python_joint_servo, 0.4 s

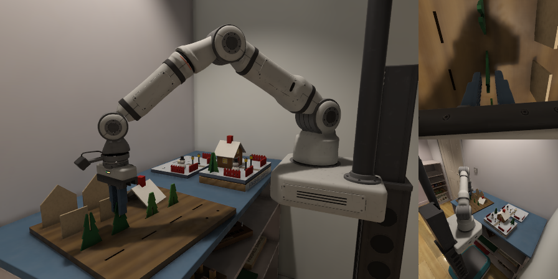R joints -47 54 77 0 50 -35, 501 479 83, 0 0 -100, 99 -14 0, 20. Torso joints 601. Base. Camera -17 958 387, 45 -88 -17, -89 -45 0
arm.servo_j([-0.827, 0.938, 1.337, 0.000, 0.870, -0.604])
arm.gripper.move(0.020)
torso.move(0.601)
base.move(0.000, 0.000, 0.000)

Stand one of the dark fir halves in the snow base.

arm.servo_j([-0.828, 0.934, 1.345, -0.001, 0.856, -0.602])
arm.gripper.move(0.000)
